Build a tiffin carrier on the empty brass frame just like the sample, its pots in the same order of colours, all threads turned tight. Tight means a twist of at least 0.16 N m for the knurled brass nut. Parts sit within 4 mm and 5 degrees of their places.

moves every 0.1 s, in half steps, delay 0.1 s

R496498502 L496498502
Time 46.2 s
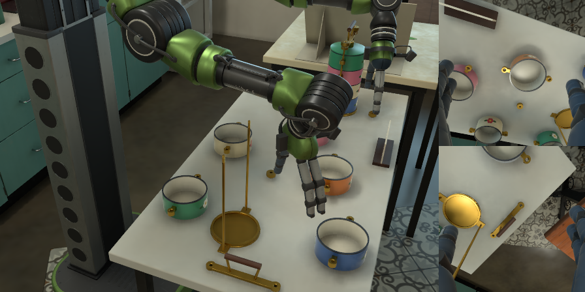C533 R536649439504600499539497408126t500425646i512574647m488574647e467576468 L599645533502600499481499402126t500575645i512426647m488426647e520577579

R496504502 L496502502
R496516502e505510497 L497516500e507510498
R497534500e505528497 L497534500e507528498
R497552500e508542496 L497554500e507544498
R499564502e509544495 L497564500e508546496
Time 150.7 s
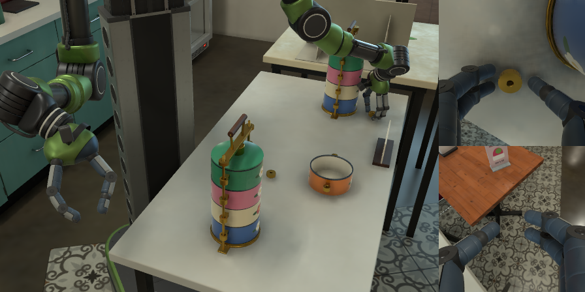C533 R442631403532564431409500458028t500477645i512523647m488522646e412625515 L632706619500600500471500596038t500528645i512473647m488473647e561612587

Lt500495500i500506500m500506500
Lt500495500
Lt500495500i500506500m500506500
Lt500499500i500501500m500501500
Lt500494498i500505498m500505498
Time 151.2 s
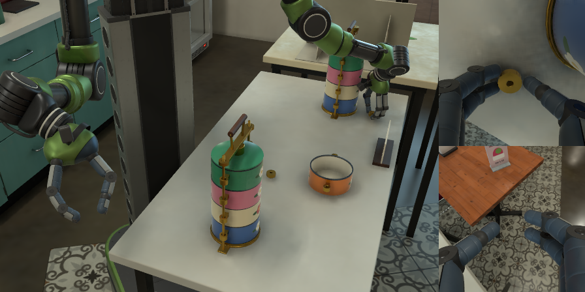C533 R442631403532564431409500458028t500477645i512523647m488522646e412625515 L632706619500600500470500596024t500521645i512480647m488480647e561612587

L497496500t500489496i500509497m500509497
L497490500t500487496i500510497m500511497
L497480500t500491497m500508498
L497458500t500493498i500507498
L499440502t500494498i500506498m500506498
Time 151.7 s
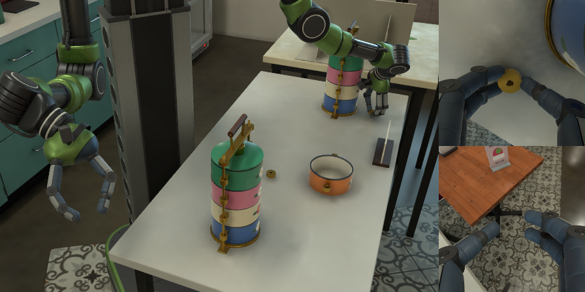C533 R442631403532564431409500458028t500477645i512523647m488522646e412625515 L632704619500600500470500596017t500517644i512483646m488483646e560612586

L499434502t500495499i500505499m500505499
L497444500t500496499i500504499
L497464500m500504499
Lt500497499i500503499m500503499
hold
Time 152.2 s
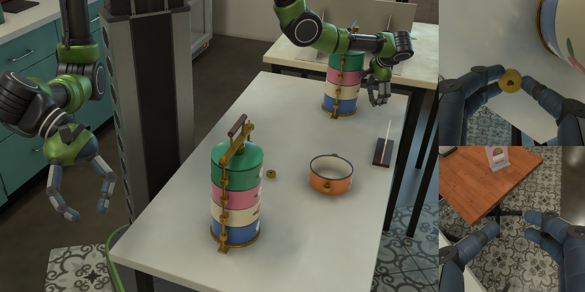C533 R442631403532564430409500458028t500477645i512523647m488522646e412625515 L632694619501600500470500596018t500518645i512483646m488483646e555615585

Lt500498499i500502499m500502499
hold
hold
L500492490498498496500t500497499
L500486474496494492500t500496499i500503499m500504499
L498474450494486482500t500495499i500504499
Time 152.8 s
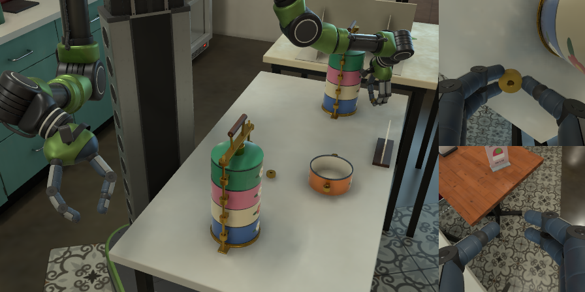C533 R442631403532564430409500458028t500477645i512523647m488522646e412625515 L632693618501600499470501595019t500518644i512483646m488483646e555615585

L493462428490476474500
L482450402483466464500
L472444387475456457500t500496499
L455440379466448453500t500497499i500503499
L444438380459442452500m500503499
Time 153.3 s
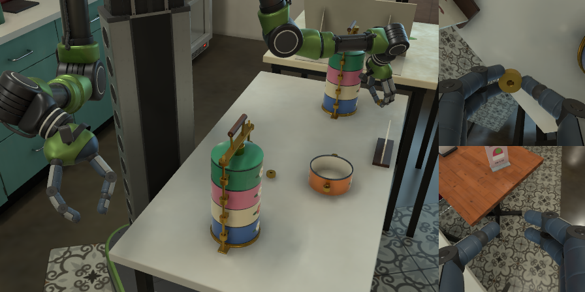C533 R442631403532564430409500458028t500477645i512523647m488522646e412625515 L630684600525597492452519586018t500518645i512483646m488483646e541621580

L433438384452436457500t500498499i500502499m500502499
L431438387446434465500
L435436388440434473500i500502500
L440432385436434481500t500496499m500503499
L447428383433436488500t500495498i500503499
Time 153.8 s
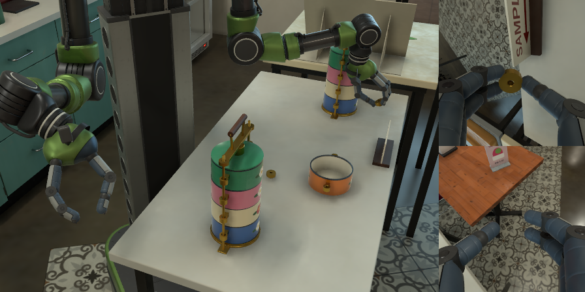C533 R442631403532564430409500458028t500477645i512523647m488522646e412625515 L618671575557580481432559543019t500519645i512483646m488483646e515626577

L454426380430438496500t500495499i500504499m500504499
L462424376427442506500
L469422374425446515500t500496499
L471422371426452523500i500503499m500503499
L471424371427458532500t500497499i500502499
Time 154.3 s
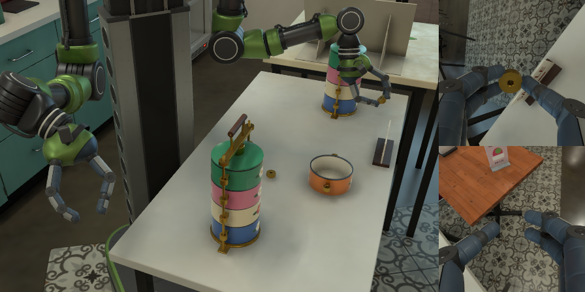C533 R441632403532564431409500458028t500477645i512523647m488522646e412625515 L610655548568568472426564479018t500518645i512484646m488483646e502625578

L467426370426464539500t500498499m500502499
L465430373429470546500m500502500
L462438386436478546500
L464448403444484542500t500496499
L470464428459490534500m500503499
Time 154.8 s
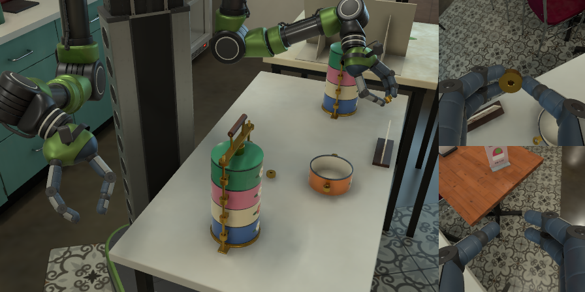C533 R442632403532564431409500458028t500477645i512523647m488522646e412625515 L603641522557568454424521438019t500519645i512483646m488483646e505626579

L477476452470494525500i500503499
L487486475
L495492491491500505500
hold
Lt500497499i500502499m500502499
